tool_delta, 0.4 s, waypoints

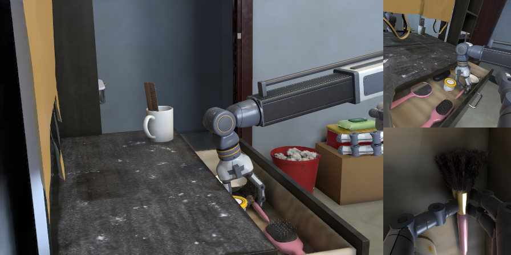R 129 543 1251, 28 96 9, 94 -29 16, 8, tips 0 5 135, 12 31 149, -12 29 148. L 305 247 906, -78 7 63, 61 -18 77, 126, tips 0 75 145, 12 -74 147, -12 -74 147. Camera 552, -1 25 97, 100 3 0

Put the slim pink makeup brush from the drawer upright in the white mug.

R502504475501499502492t500505501i500488497m500487497 L500500500
